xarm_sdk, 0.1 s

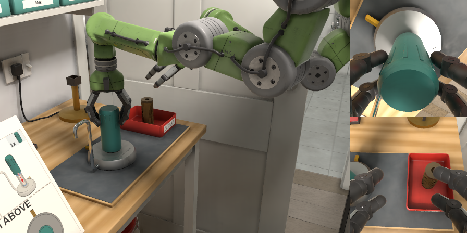R 531 -99 225, 71 5 -71, 7 -100 0, 56, tips 18 -36 147, 18 36 147, -18 36 146, -18 -37 146. L 591 87 144, 0 0 -100, -84 -55 0, 47, tips 19 32 146, 18 -32 146, -18 -32 146, -18 32 146. Base. Camera 0 884 592, 39 -82 -41, -90 -44 1
right.set_servo_cartesian([531.4, -98.7, 224.5, -179.8, -45.0, 3.7])
right.set_gripper_position(377)
right.move_thumb(18.0, -36.0, 146.9)
right.move_index(18.4, 36.0, 146.8)
right.move_middle(-18.4, 36.0, 146.3)
right.move_ring(-18.4, -36.8, 146.1)
left.set_servo_cartesian([591.3, 87.3, 143.8, 180.0, 0.1, -56.7])
left.set_gripper_position(320)
left.move_thumb(18.8, 31.7, 146.2)
left.move_index(18.4, -31.8, 146.3)
left.move_middle(-18.4, -31.8, 146.3)
left.move_ring(-18.4, 31.9, 146.2)
base.move(0.0, 0.0, 0.0)

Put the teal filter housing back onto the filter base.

right.set_servo_cartesian([531.4, -98.6, 224.6, -179.9, -45.0, 3.7])
right.set_gripper_position(379)
right.move_index(18.4, 36.0, 146.9)
right.move_middle(-18.4, 36.1, 146.3)
right.move_ring(-18.4, -37.7, 146.0)
left.set_servo_cartesian([591.2, 87.3, 144.0, 180.0, 0.1, -56.6])
left.set_gripper_position(412)
left.move_thumb(18.8, 38.3, 146.2)
left.move_index(18.4, -39.8, 146.3)
left.move_middle(-18.4, -37.8, 146.2)
left.move_ring(-18.4, 36.9, 146.2)
